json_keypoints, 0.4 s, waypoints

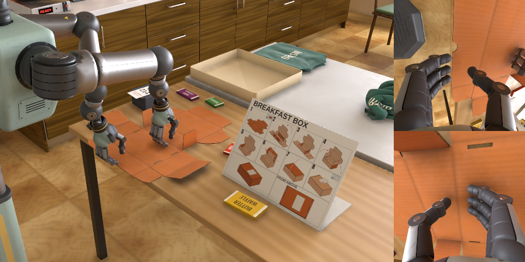R 603 -27 23, 12 0 -99, -99 0 -12, 29, tips 0 -25 145, 23 23 146, 0 22 146, -23 22 146. L 363 -23 51, 34 -1 -94, 94 0 34, 30, tips 0 24 145, 23 -23 146, 0 -23 146, -23 -22 146. Base. Camera -434 -1274 1011, 60 62 -51, 72 -70 0
{"right": {"points": [588.5, -26.3, 141.8, 627.3, -26.6, 25.6, 578.3, -26.6, 19.7], "thumb": [0.0, -24.5, 144.8], "index": [23.0, 22.6, 146.3], "middle": [0.0, 22.5, 146.3], "ring": [-23.0, 22.5, 146.2]}, "left": {"points": [321.3, -21.6, 163.5, 386.0, -22.7, 59.4, 339.3, -22.6, 42.3], "thumb": [0.0, 24.4, 144.8], "index": [23.0, -23.1, 146.2], "middle": [0.0, -23.1, 146.2], "ring": [-23.0, -22.5, 146.5]}, "base": [0.0, 0.0, 0.000]}

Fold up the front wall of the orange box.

{"right": {"points": [586.4, -27.4, 129.4, 629.3, -27.7, 14.0, 574.1, -27.8, 6.9], "thumb": [0.0, -24.6, 144.3], "index": [23.0, 28.5, 149.3], "middle": [0.0, 28.6, 149.3], "ring": [-23.0, 28.4, 149.2]}, "left": {"points": [299.8, -22.1, 116.6, 384.7, -23.0, 28.2, 342.3, -23.0, 1.6], "thumb": [0.0, 24.6, 145.5], "index": [23.0, -22.6, 145.9], "middle": [0.0, -22.6, 145.9], "ring": [-23.0, -22.8, 146.5]}, "base": [-0.1, 0.1, 0.000]}
